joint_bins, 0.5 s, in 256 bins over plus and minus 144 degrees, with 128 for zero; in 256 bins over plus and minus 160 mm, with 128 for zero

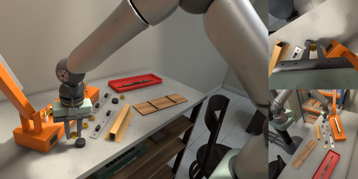R joints -31 42 0 94 -1 44 -128, 521 285 57, 0 0 -100, 36 93 0, 24. Torso joints 546. Base. Camera 107 484 465, 59 -67 -45, -70 -71 13

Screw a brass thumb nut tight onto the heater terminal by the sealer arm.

132 133 131 109 126 142 113 0 129 128 128 128
